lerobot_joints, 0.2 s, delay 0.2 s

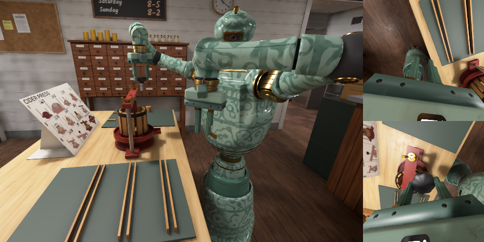R joints 121 55 -81 107 -126 144 -97, 429 -271 320, 0 0 -100, -99 -12 0, 53. L joints 133 55 -111 119 -103 106 -121, 416 241 228, 1 0 -100, 53 -85 0, 22. Torso joints 295. Base. Camera 726 628 442, -48 -80 -36, -86 51 2
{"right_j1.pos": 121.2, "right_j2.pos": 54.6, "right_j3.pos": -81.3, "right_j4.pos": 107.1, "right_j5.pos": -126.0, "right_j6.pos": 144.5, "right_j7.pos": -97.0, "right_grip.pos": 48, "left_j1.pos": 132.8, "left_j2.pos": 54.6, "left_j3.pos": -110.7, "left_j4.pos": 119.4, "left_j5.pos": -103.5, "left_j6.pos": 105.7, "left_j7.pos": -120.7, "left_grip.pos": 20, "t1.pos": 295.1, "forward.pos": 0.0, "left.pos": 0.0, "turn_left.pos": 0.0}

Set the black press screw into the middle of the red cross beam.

{"right_j1.pos": 125.8, "right_j2.pos": 38.3, "right_j3.pos": -88.7, "right_j4.pos": 87.9, "right_j5.pos": -121.8, "right_j6.pos": 137.9, "right_j7.pos": -128.6, "right_grip.pos": 39, "left_j1.pos": 132.8, "left_j2.pos": 54.5, "left_j3.pos": -110.6, "left_j4.pos": 119.4, "left_j5.pos": -103.4, "left_j6.pos": 105.7, "left_j7.pos": -120.5, "left_grip.pos": 20, "t1.pos": 295.2, "forward.pos": 0.0, "left.pos": 0.0, "turn_left.pos": 0.0}
